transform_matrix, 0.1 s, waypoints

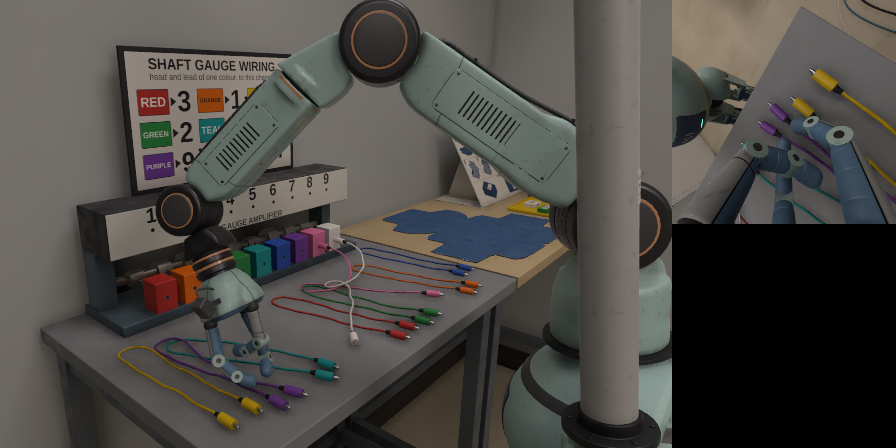R 322 306 895, -50 -4 -86, 86 6 -50, 26, tips 0 28 102, 15 9 146, -15 8 147. Base. Camera -174 737 1295, 62 -74 -27, -77 -64 1
matrix: -0.075 0.861 -0.503 0.322 0.997 0.062 -0.043 0.306 -0.006 -0.505 -0.863 0.895; gripper: 0.026; thumb: 0.000 0.028 0.102; index: 0.015 0.009 0.146; middle: -0.015 0.008 0.147
base: 0.000 0.000 0.000

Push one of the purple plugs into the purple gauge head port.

matrix: -0.240 0.839 -0.489 0.323 0.971 0.205 -0.125 0.288 -0.005 -0.505 -0.863 0.902; gripper: 0.025; middle: -0.015 0.008 0.146
base: -0.001 0.000 0.000
